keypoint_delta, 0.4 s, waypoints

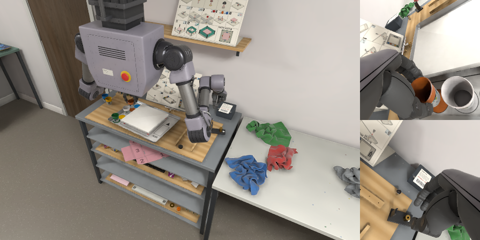R 231 767 1145, -4 100 -8, 39 9 92, 21, tips 15 29 124, 22 65 125, 5 65 125, -11 40 66, -27 38 59. L -348 936 1420, 2 100 0, -99 2 12, 39, tips 16 -19 124, 23 -73 126, 5 -72 126, -12 -43 55, -28 -40 51. Base. Camera 1019, 1 61 79, 100 -2 0

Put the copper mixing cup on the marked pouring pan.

R500500500501500504498500496t500500500i500501500m500500500r500500500l500500500 L500525500515500500485501504t501488498i500506499m500506498r500500500l500500500
